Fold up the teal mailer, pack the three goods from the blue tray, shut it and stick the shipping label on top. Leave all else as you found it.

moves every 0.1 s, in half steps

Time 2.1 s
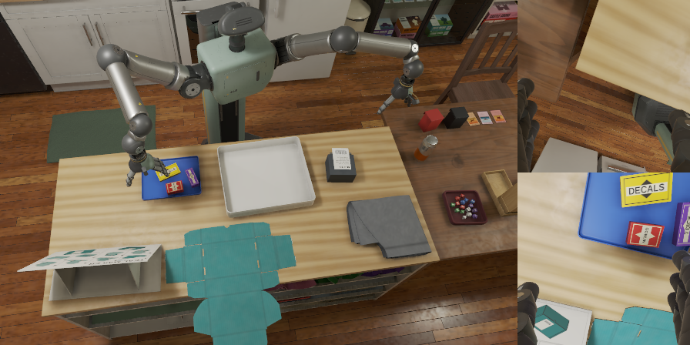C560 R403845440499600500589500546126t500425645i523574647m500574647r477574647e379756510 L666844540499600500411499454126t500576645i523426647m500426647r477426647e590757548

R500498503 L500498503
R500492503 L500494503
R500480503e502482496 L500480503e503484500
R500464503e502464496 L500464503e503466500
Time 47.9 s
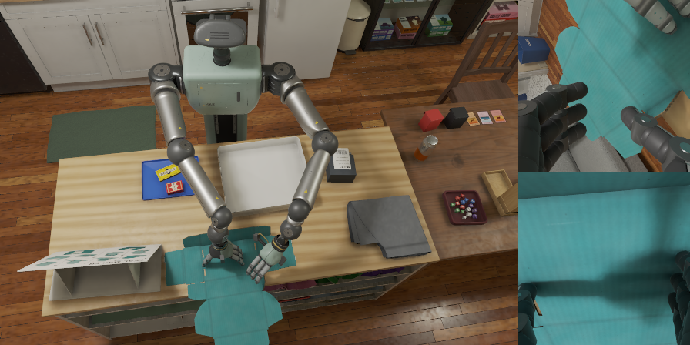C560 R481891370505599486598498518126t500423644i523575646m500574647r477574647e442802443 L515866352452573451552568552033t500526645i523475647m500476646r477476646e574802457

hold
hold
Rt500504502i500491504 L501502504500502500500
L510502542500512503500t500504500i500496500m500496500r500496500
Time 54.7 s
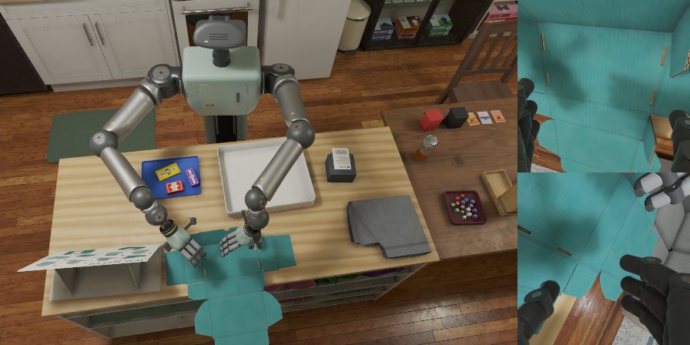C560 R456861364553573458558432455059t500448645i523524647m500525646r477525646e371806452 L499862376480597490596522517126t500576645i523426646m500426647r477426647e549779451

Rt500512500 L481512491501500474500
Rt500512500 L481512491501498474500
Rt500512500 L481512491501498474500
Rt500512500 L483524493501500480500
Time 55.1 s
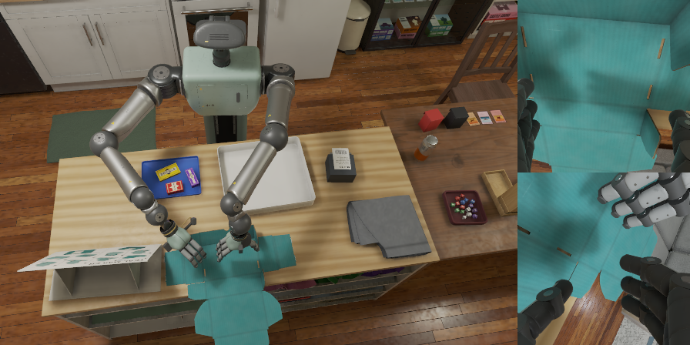C560 R456861363553574458558432455046t500461645i523524647m500525646r477525646e371806452 L495865373498600492598503517126t500576645i523426646m500426647r477426647e525782450

Rt500512500 L490554500499500488500
Rt500507500i500499500m500499500r500499500 L501578504
Rt500512497i500493498m500493498r500493498 L508580504
Rt500502500i500501500m500500501r500500501 L505570504
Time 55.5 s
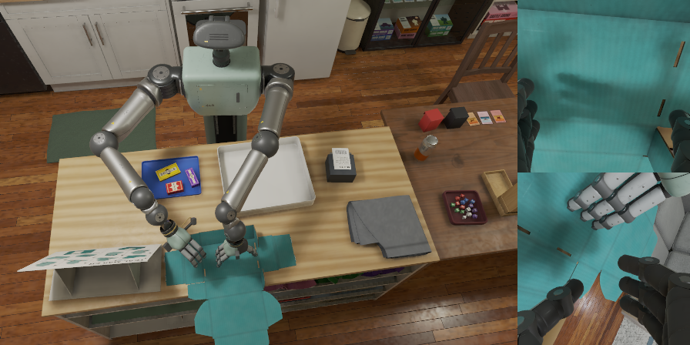C560 R456861363553574458558432455031t500473644i523521646m500521646r477521646e371806452 L494881372501600492598500518126t500576645i523426646m500426647r477426647e518792449

Rt500503500i500502500m500502500r500502500 L502560506
Rm500503501r500503501 L500550507
L502538506
L503524505
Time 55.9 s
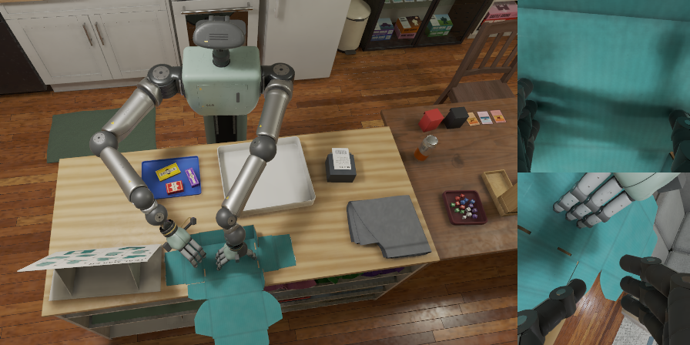C560 R456861364553574458558432455033t500473645i523524646m500524647r477524647e371806452 L494890372501600491598501517126t500576645i523425646m500426647r477426647e517800449

hold
Li500502501
L502512506m500501500
Li500503502
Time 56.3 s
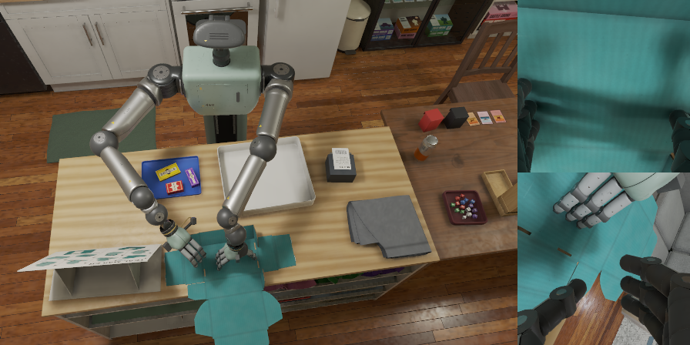C560 R456861364553574458558432455033t500474645i523524646m500524647r477524647e371806452 L494891372500600491598502517126t500576645i523424646m500426647r477426647e517800449

hold
Li500504502
Lm500501500
R502498503
Li500504502
Lt500499501i500505502
hold
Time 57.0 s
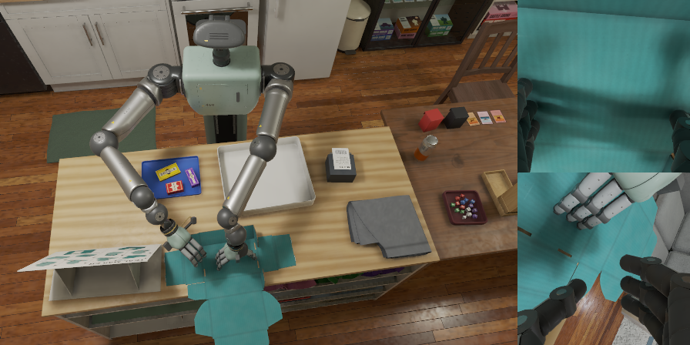C560 R456861364553574458558432455033t500474645i523524646m500524647r477524647e371806452 L494891372500600491598502517126t500576645i523425646m500426646r477426647e517800449

hold
L522514521500506497500t500498501i500505502m500499500e540484491
L539514534500512497500e578468489
L548512540500516497500t500499500i500507503e585474491
